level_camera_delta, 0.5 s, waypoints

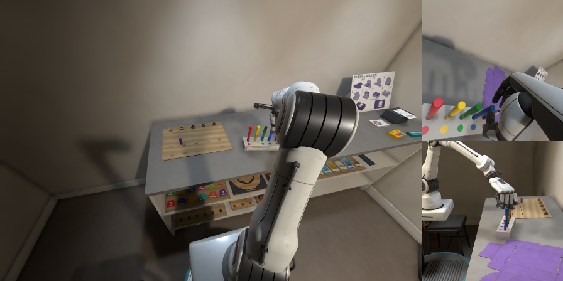R 368 566 701, 11 99 0, 44 -5 90, 12, tips 25 42 155, 25 90 156, 9 61 105, -14 57 93, -31 55 85. Base. Camera 1519, 0 69 72, 100 0 0

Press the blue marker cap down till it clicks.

R500511501500500500496t499504499i500495500m500500500r500500500l500500500 B500500500
